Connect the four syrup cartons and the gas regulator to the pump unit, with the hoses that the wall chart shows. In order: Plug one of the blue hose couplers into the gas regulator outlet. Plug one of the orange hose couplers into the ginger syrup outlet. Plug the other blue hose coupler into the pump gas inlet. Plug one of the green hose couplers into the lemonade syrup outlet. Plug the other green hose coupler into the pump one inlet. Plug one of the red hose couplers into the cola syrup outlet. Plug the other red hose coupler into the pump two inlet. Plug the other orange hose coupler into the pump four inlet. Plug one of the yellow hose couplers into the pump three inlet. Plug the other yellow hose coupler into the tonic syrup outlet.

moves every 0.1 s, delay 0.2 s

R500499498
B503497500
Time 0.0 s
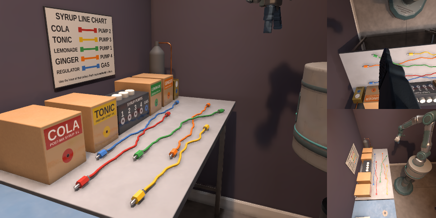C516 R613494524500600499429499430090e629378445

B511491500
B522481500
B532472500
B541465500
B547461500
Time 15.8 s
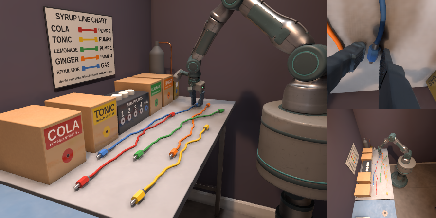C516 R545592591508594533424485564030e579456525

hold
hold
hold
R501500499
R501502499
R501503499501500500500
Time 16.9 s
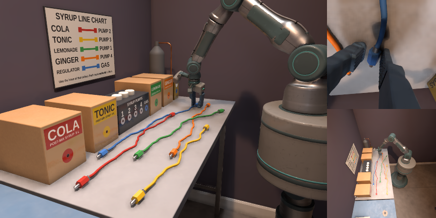C516 R545595591509594533425484564030e578458526

R501499499
hold
hold
R501499500500500500470
hold
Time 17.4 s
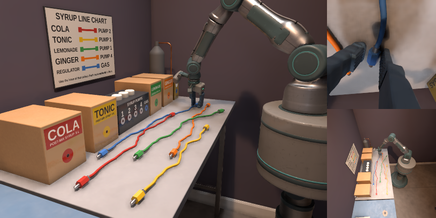C516 R545594591508594533425484564030e578458525

hold
hold
R501497499
R501489499
R501481499
R500472499
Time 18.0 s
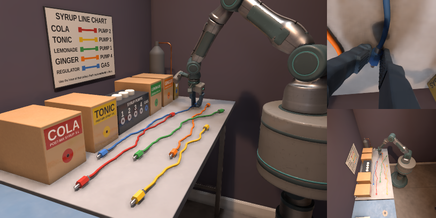C516 R545594591509594533425484564019e579458526

R501470499
R500477499
hold
hold
hold
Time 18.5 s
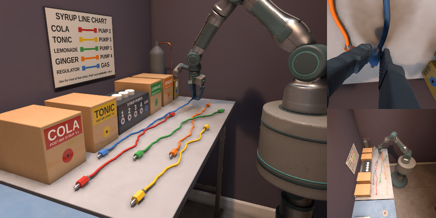C516 R545583591508594533425484564019e582451521

hold
R501493503
R501488509500497500500
R500485517500487499500
R500487521499475498500
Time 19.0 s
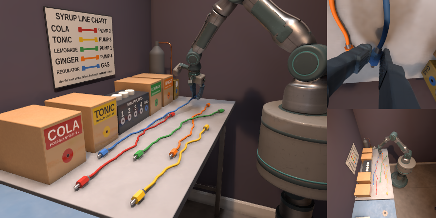C516 R545582591509594533424484564019e582451521

R499489523499468498500
R499490523499467498500
R497492523500467498500
R497493522500467498500
R497495521500467497500
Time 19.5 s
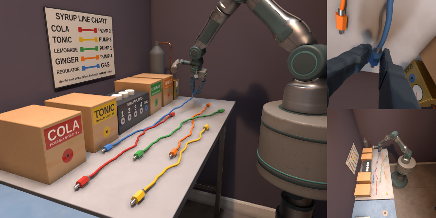C516 R544577602498594533405488528019e588450524

R497496520500466497500
R496498520501466497500
R495499520502466498500
R494500519502467497500
R494502519502467497500
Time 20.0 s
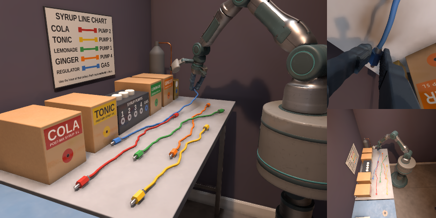C516 R542575613484595528405493471019e592454531

R492504518502467498500
R492507517502466498500
R490510514502466498500
R489512511503469498500
R490511508502480499500
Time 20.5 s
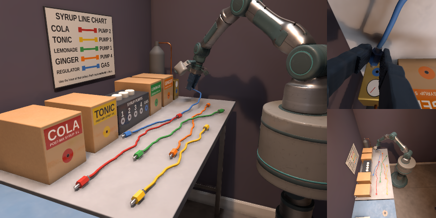C516 R538577623474595518436497423019e593463540

R493508505
R496504501
hold
hold
hold
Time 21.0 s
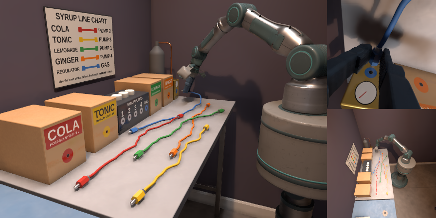C516 R534583627471595512462500408019e591473546

R500499499500499500500
hold
hold
hold
hold
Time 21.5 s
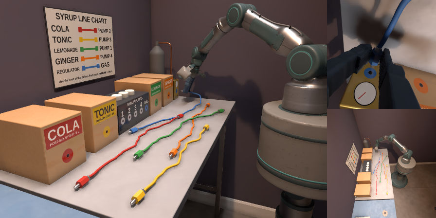C516 R534583627471595512462500407019e591473546

hold
R500497498
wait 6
R498499499
R497499500
R496499500
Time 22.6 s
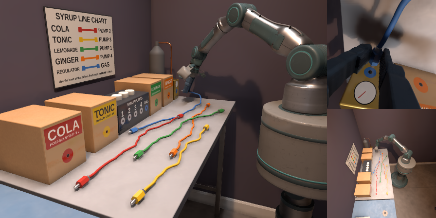C516 R534583627471595512462500407019e591473546

R495499501
R495499500
R496499500
R496499500
R495499501500500499500
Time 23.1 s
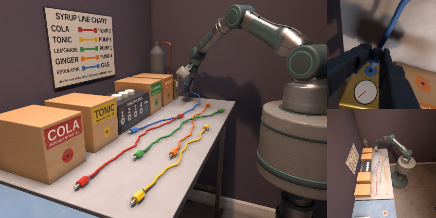C516 R532583628471595512462500407019e590475546

R495499501
R495499500
R496499500
R496499500
R496499501
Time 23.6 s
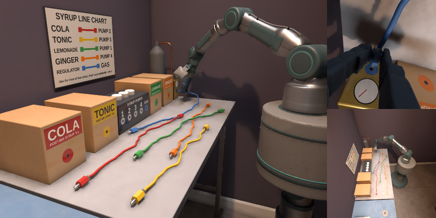C516 R529584629472595512462500407019e589477547

R495499501
R495498500
R495498500
R496498501
R496499501
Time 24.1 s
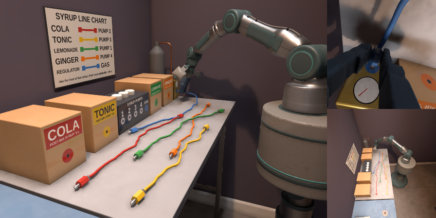C516 R527584630472595511462500407019e587480547

R495498501
R494499502
R494499502
R495498502
R493498502
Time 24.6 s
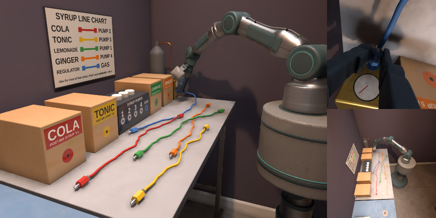C516 R525584631472595511462500407019e586482548

R492498503
R492498503
R494498502
hold
hold
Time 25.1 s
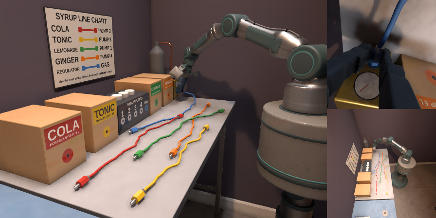C516 R523584631472596511462499407019e585485548

R498498500
R500499499501500500515
R501499498500500500508
hold
hold
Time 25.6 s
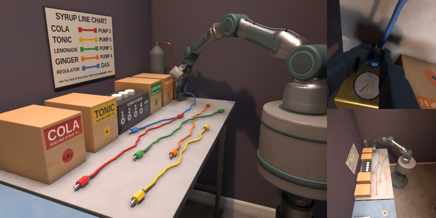C516 R523584631473596511462500407020e585484548

R501496498
R502490497
R504484494
R509482488
R514486481500502500503
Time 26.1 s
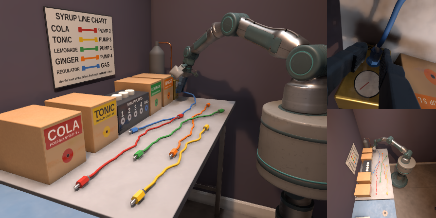C516 R524582631472596511462499407027e585483548

R518491477499513500500
R521495475498525501500
R521497474498532502500
R522498473498533502500
R522499473498532503500
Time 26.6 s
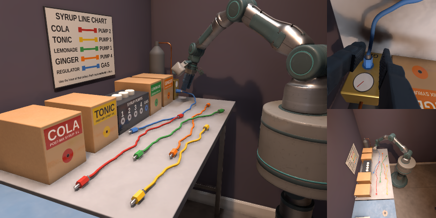C516 R532578622474595516442498419030e589468541

R522500474498532503500
R522500475498533503500
R522500475499533503500
R522501475500533503500
R522502474500533503500
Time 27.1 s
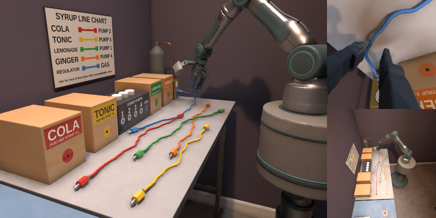C516 R543578609482595526407492464030e592454532

R521503474500533503500
R522504475500533503500
R522506475500533503500
R521508476501531502500
R516509481501520501500
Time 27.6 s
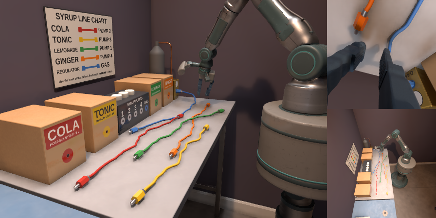C516 R554580597494594533403486521030e593446524

R511508487500509500500
R506505493500502500500
hold
hold
hold
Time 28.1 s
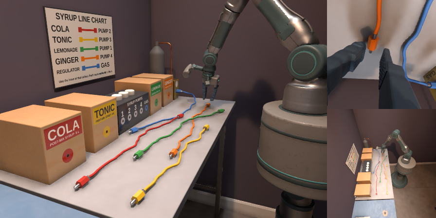C516 R560584590500594535411484543030e592445522

R502507499
R503516499
R502520499499501500500
R501518499
R500514499
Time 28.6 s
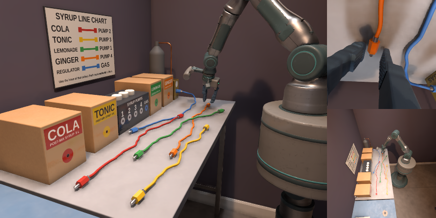C516 R561587590500594535411484543030e592447524

R501511498
R500505499
R501502499
hold
R501500499
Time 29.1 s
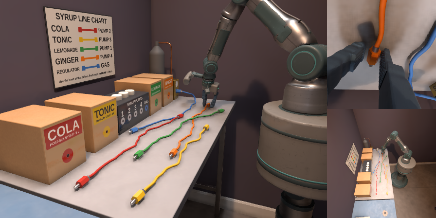C516 R561594590501594534411485544030e589452527

R501500499500500500470
hold
hold
hold
R500498499
R500490499
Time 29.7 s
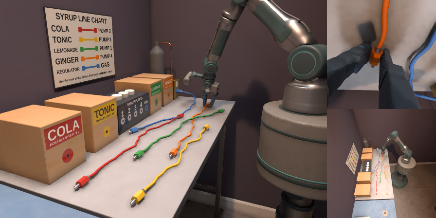C516 R561595590501594534411485544020e589452528

R500480499
R500471499
R500469499
R500478499
hold
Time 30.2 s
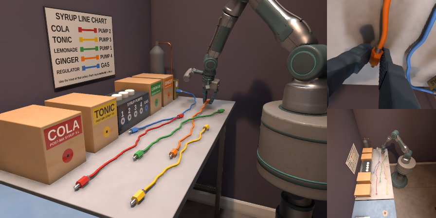C516 R561588590501594534411485544020e591448524

hold
R501499499
hold
R498495499
R493491500
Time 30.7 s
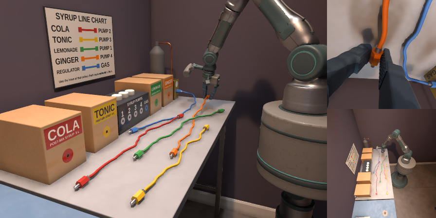C516 R561583590501594534411485544020e593445522

R485486501500493500500
R478485501500480498500
R473487501500471497500
R472490502500468497500
R472492502500467498500
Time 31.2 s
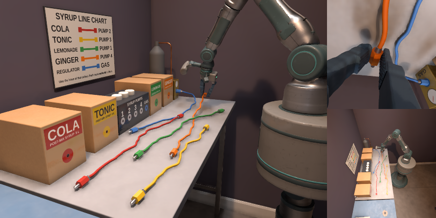C516 R556579591498594534407486533020e593443520

R472494503500467498500
R473496502501467497500
R473497502501467497500
R473499503501466497500
R473500503501467497500
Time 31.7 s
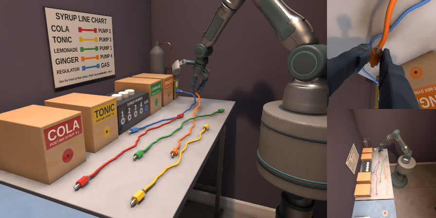C516 R541576592485595529403492477020e591445521

R474504503502467498500
R475505503503467498500
R476508504503466498500
R477511504503466498500
R481513504502474499500
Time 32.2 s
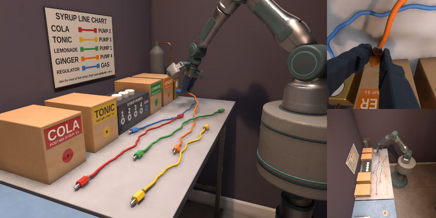C516 R527577594475595520431497427020e587451525

R487512503501487500500
R492507502
hold
hold
R501498499500499500500
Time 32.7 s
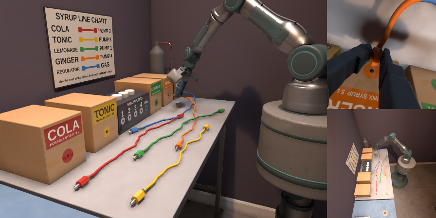C516 R518583596471595513461500408020e582459530

hold
hold
R501499499
hold
hold
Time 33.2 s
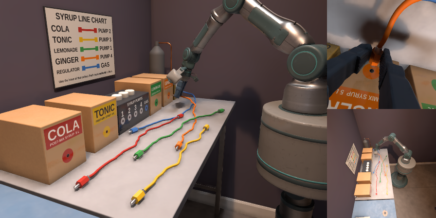C516 R518583596470595512462500408020e582460530

R501499500
hold
hold
hold
hold
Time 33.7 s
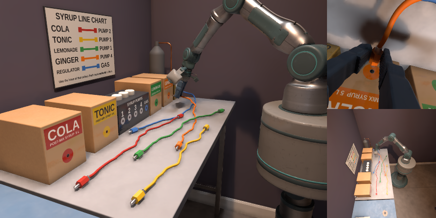C516 R518584596471595512461500408020e582460531

hold
hold
R499499499
R497499500
R495499500
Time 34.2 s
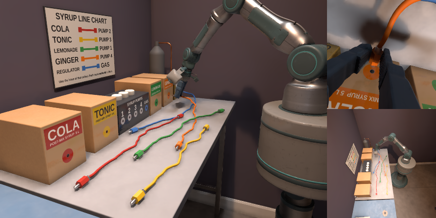C516 R518584596470595512461500408020e582460531

R495498501
R495499500500500499500
R495499500
R495499500
R495499501
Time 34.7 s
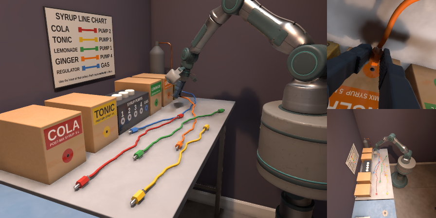C516 R516584597471595512461500408020e581461531

R496499501
R496499501
R496498501
R495498501
R495498501
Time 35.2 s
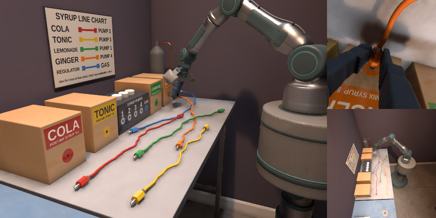C516 R514584598471595512461500408020e580463531

R496498502
R495498502
R494498502
R494498502
R494498502
